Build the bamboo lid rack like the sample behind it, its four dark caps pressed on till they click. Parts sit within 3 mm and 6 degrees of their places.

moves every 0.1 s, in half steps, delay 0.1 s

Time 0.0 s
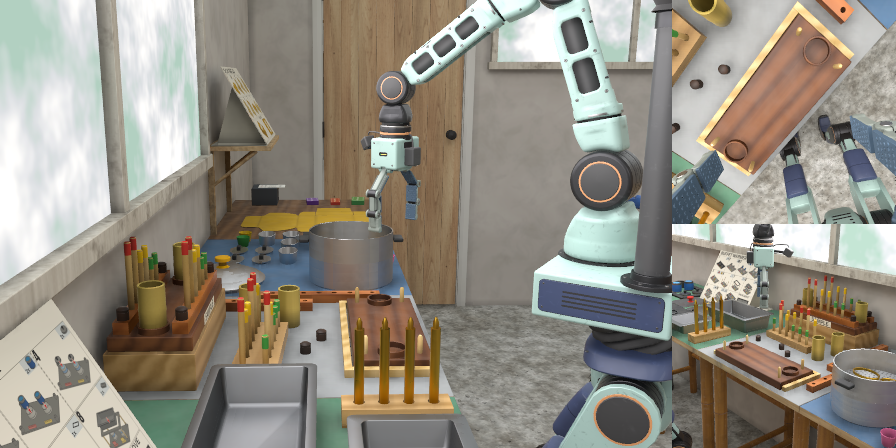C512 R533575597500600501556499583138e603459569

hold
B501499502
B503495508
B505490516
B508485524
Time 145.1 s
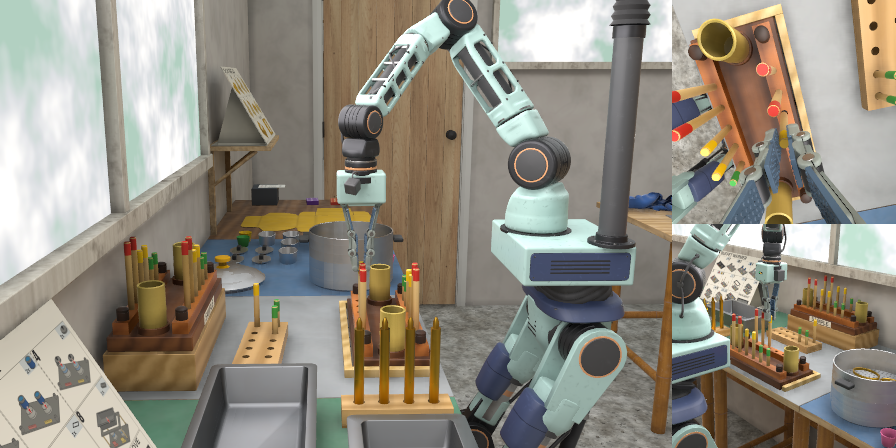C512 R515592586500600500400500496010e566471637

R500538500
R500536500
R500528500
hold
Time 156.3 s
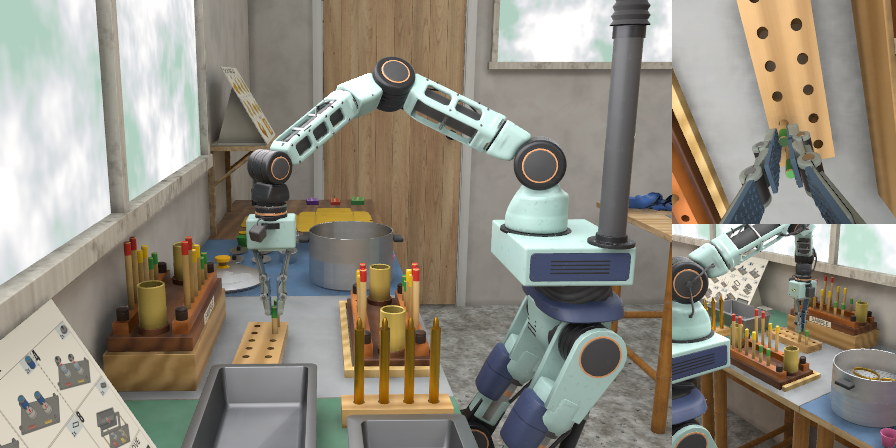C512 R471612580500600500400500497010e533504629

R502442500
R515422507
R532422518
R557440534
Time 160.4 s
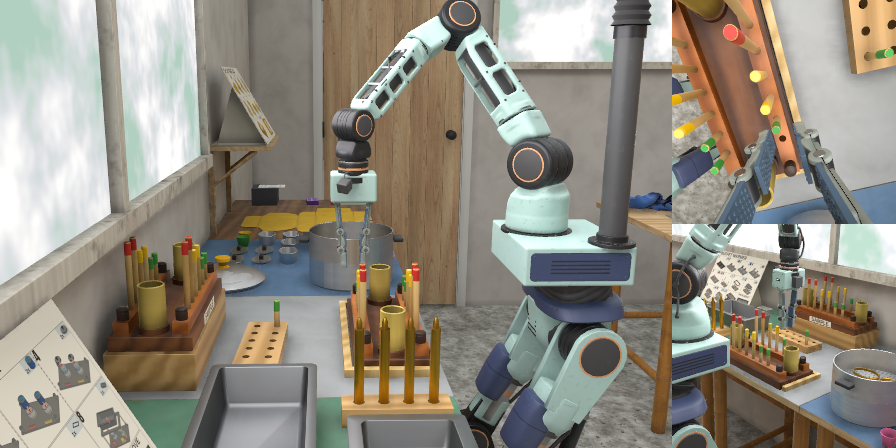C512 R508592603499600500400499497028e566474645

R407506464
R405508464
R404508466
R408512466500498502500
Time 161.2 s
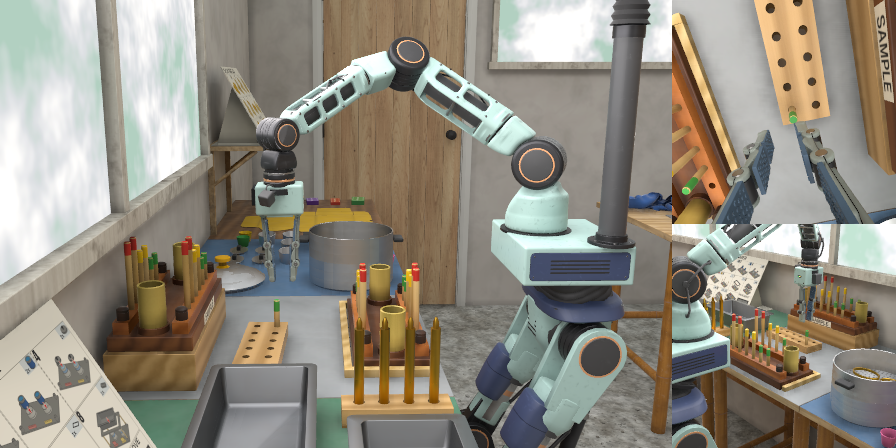C512 R474599591501600500400501497029e540495636

hold
hold
R498522500e493514507
R496544499
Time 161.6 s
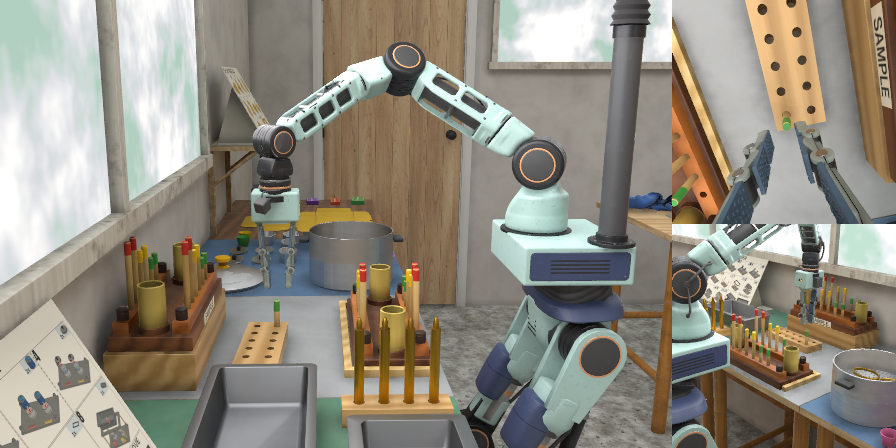C512 R473601590500600500400500497029e539496635

R494554499
R494548499
R498530500
hold
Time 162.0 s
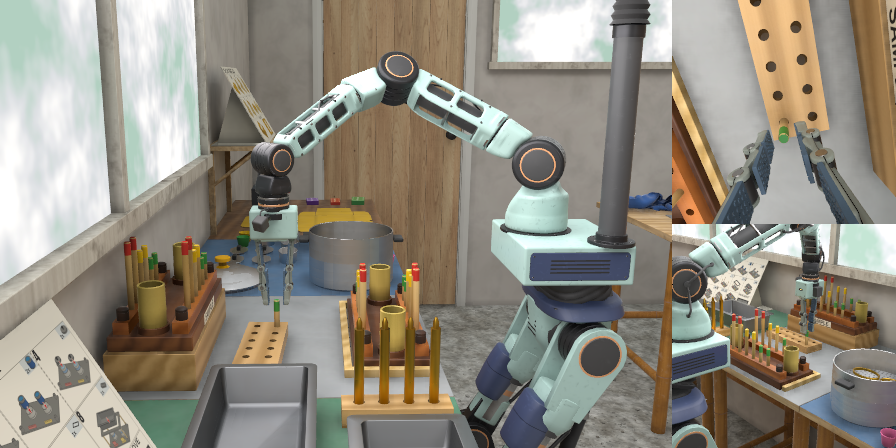C512 R472611590500600500400500497029e536502635

hold
R502498500500500500471
hold
R500500500
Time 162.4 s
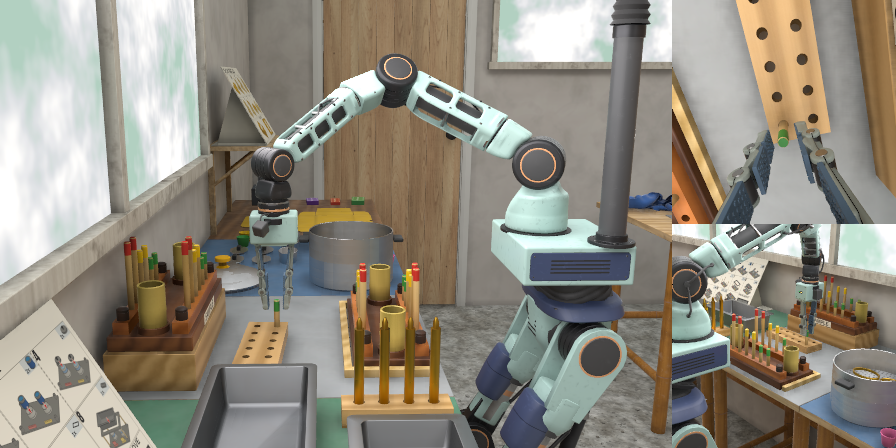C512 R471612590500600500400500497028e536502635

hold
hold
hold
hold
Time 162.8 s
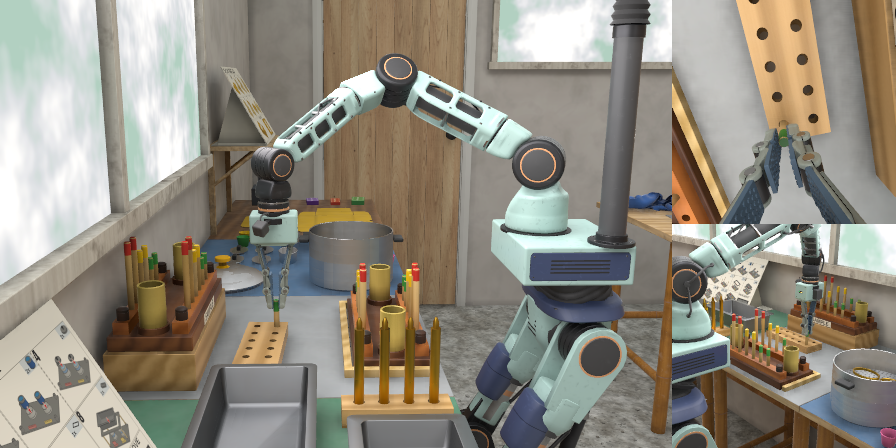C512 R471612590500600500400500497011e536502635

hold
R500470500
R504438503
R520422512
R543428523
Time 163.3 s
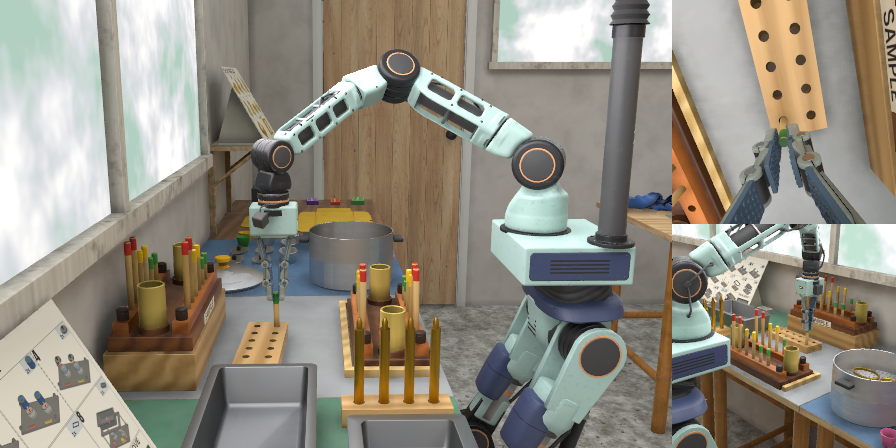C512 R472604590499600500400499497010e540496636

R568450540e562440541
R589472552
R596484557
R596486555
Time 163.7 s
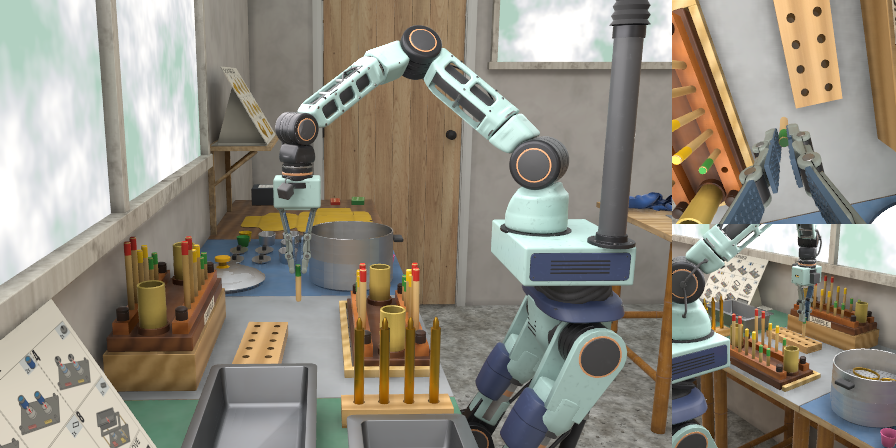C512 R485595598499600500400499497010e551485643

R598488555
R595492553e581456524
R581516546
R566540540
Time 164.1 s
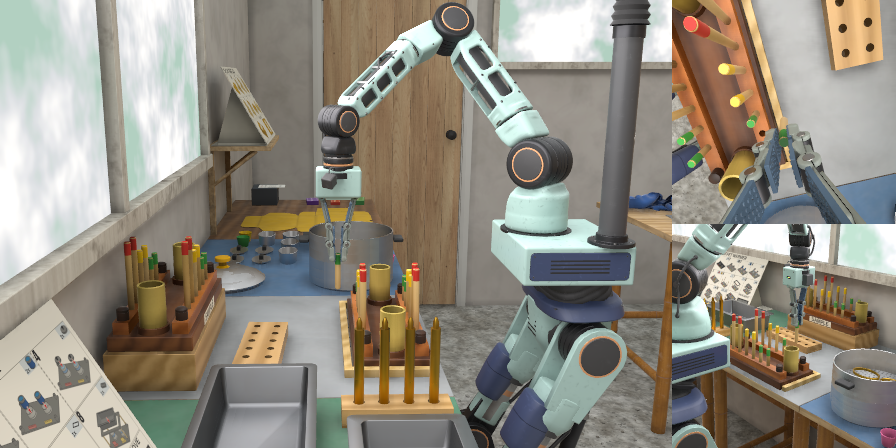C512 R506592610499600500400499497010e569473648

R537534522
hold
R500500500
hold
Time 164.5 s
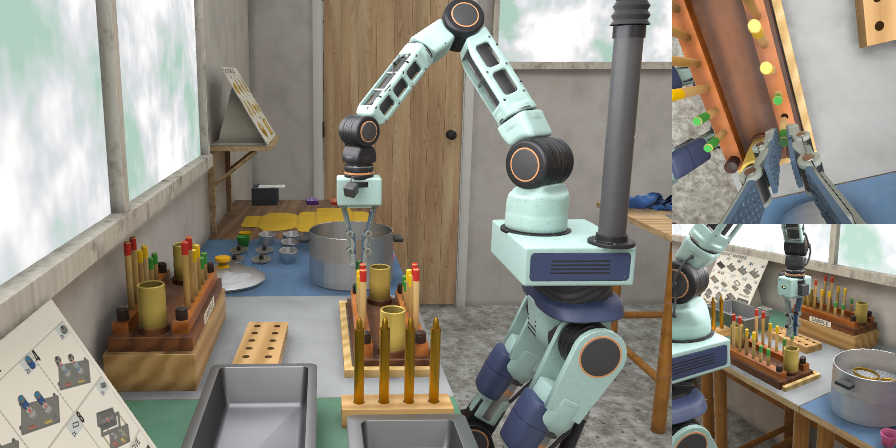C512 R515598615500600500400500497010e574472650

R500502500
R498510500
R498522498
R498530498
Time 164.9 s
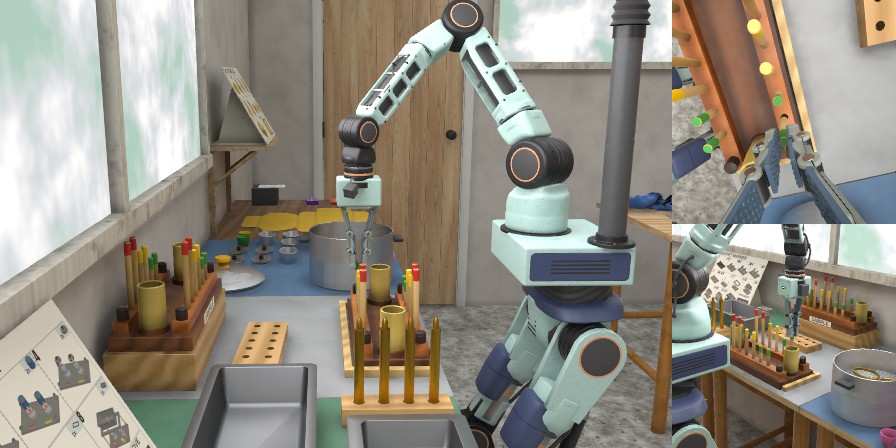C512 R515599615500600500400500497010e572473650

R500534500
R500536500
R502536500
R502526500
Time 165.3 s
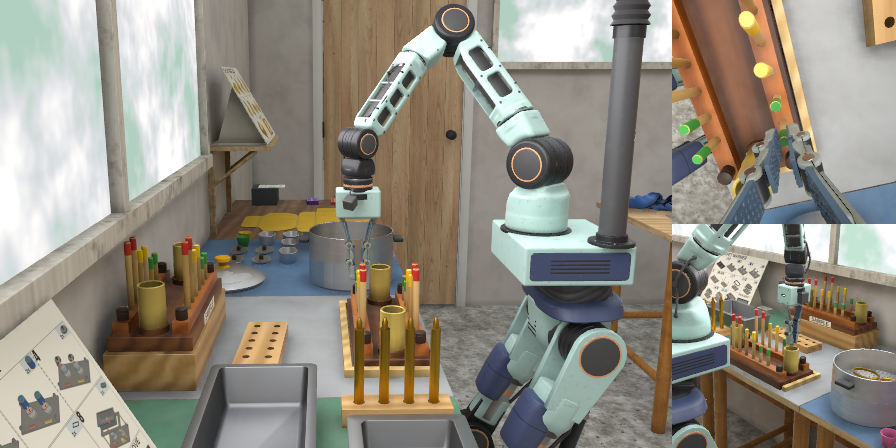C512 R515605615500600500400500496010e568475650

hold
hold
R500510500500502500515
hold
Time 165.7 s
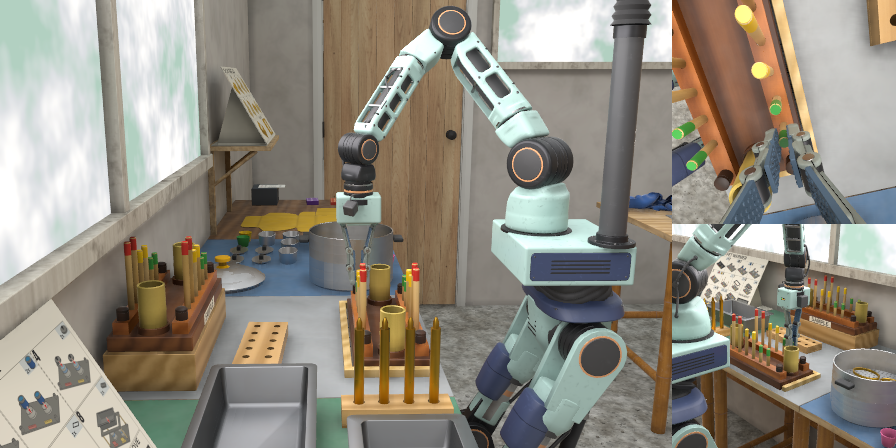C512 R515607615499600500400499496010e567476650

hold
hold
hold
hold
